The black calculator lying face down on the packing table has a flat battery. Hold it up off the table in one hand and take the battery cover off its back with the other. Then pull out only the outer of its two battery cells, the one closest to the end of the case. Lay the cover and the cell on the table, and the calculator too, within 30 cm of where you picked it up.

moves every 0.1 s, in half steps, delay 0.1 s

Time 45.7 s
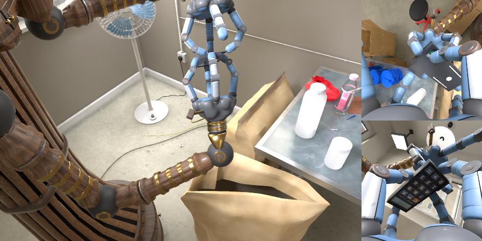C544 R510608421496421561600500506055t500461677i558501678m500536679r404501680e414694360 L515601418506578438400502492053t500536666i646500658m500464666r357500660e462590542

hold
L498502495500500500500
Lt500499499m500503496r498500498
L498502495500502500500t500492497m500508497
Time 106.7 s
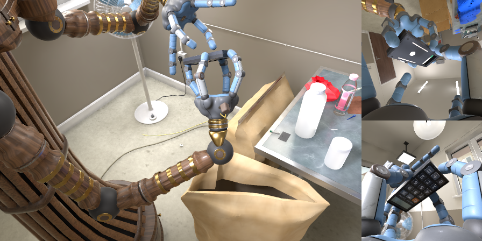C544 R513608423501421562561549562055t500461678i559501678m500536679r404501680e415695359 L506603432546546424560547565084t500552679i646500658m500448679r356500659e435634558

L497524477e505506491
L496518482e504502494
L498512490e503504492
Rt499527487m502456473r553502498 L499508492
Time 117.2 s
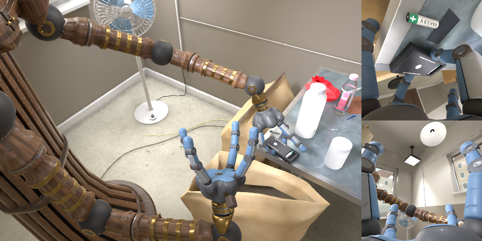C544 R508630368497421561560547564196t500390679i610500679m500610679r391501679e409696349 L580729432533583455580501560056t500538678i616500677m500463679r374500673e463645506

L498500501t500502500m500499500r498500499
L498500501t500502499m500500499
Lt500503500m500499500r501500501
Lt500510500i513500494m500491499r493500495
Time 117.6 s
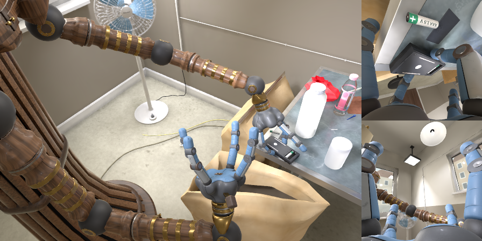C544 R508630368497421561560547564196t500390679i610500679m500610679r391501679e409696349 L580729432532583455580501560060t500540678i616500677m500460679r372500672e464645505

Lt500512501i517500491m500489500r491500493
Lt500512501i517500490r492500495
Lt500509501i516500489m500497500r487500490
Li514500490m500501500
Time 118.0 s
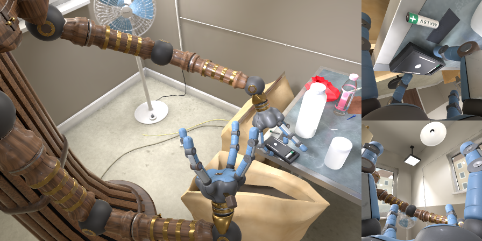C544 R508630368497421561560547564196t500390679i610500679m500610679r391501679e409696349 L580729432533583455580501560080t500550678i632500668m500450679r367500668e464645506

Li511500492
Lt500502501i506500495r495500495
hold
Lt500501501i501500499r497500497
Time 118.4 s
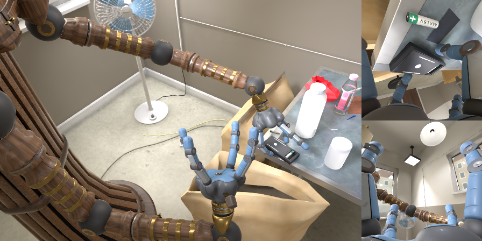C544 R508630368497421561560547564196t500390679i610500679m500610679r391501679e409696349 L580729432533583455580501560081t500552679i645500659m500452679r357500660e463645506

Lt500500501i502500498r497500497
L496494502i503500497m500498500r495500496
L495484502t500500501
L492466508t500499500
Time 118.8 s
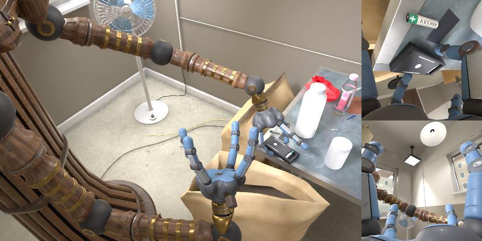C544 R508631368497421561560547564196t500390679i610500679m500610679r391501679e409696349 L579728433533583455580501560082t500552680i644500660m500451679r358500661e463645507

L489450514t500498499
L482438523t500498499e499480542
L474432531r498500498
L469428540
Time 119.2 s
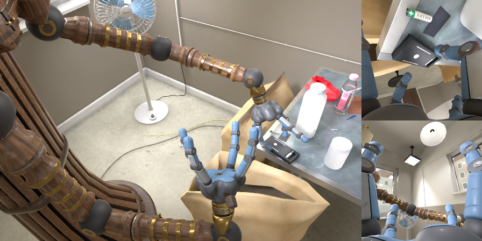C544 R508630368497421561560547564196t500390679i610500679m500610679r391501679e409696349 L577717436533583455580501560081t500550679i643500660m500450679r356500659e461642518

L465424546
L463422549r497500497
L460422548e478476560
L465430544
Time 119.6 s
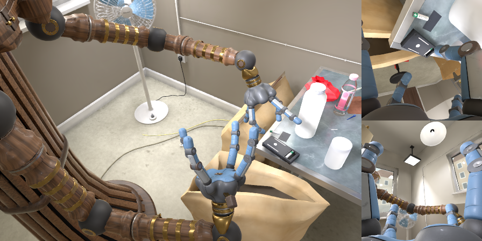C544 R508630368497421561560547564196t500390679i610500679m500610679r391501679e409696349 L570701446533583455580501561081t500550679i643500660m500450679r356500660e455638533

L473446534
L482468519
L492484508501502502500
hold
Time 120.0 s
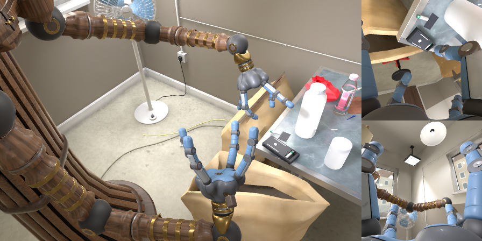C544 R508630368497421561560547564196t500390679i610500679m500610679r391501679e409696349 L565691453533583455580501560081t500550679i643500660m500450679r356500660e452636538

hold
hold
hold
hold
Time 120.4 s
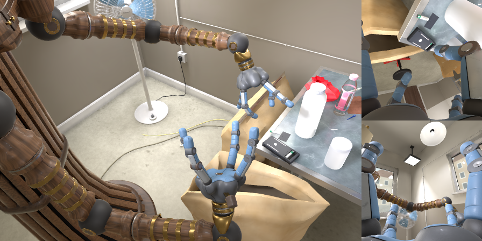C544 R508630368497421561560547564196t500390679i610500679m500610679r391501679e409696349 L565691453532583455580501560081t500550679i643500660m500450679r356500660e453636538

hold
hold
hold
hold
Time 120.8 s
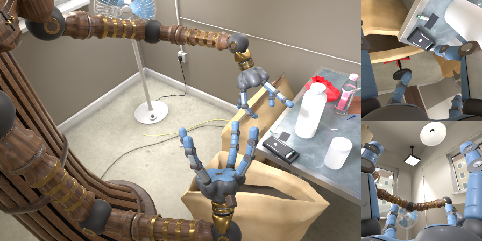C544 R508630368497421561560547564196t500390679i610500679m500610679r391501679e409696349 L565691453532583455580501560081t500550679i643500660m500450679r356500660e453636538

hold
hold
hold
hold
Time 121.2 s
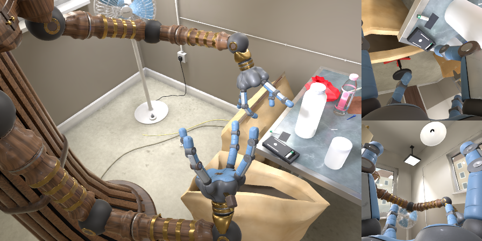C544 R508630368497421561560547564196t500390679i610500679m500610679r391501679e409696349 L565691453532583455580501560081t500550679i643500660m500450679r356500660e453636538

done
